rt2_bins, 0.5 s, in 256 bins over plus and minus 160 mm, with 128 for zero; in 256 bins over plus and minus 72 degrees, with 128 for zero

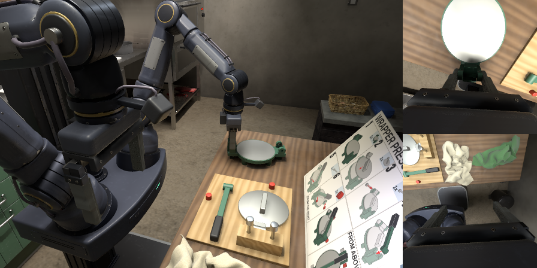R 326 -300 297, 0 0 -100, 0 -100 0, 110. L 392 248 68, 1 0 -100, 27 -96 0, 51. Base. Camera 544 -548 562, -28 82 -50, 95 31 -1

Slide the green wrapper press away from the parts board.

0 128 128 128 128 128 128 0 126 149 128 128 128 108 161 128 128 128
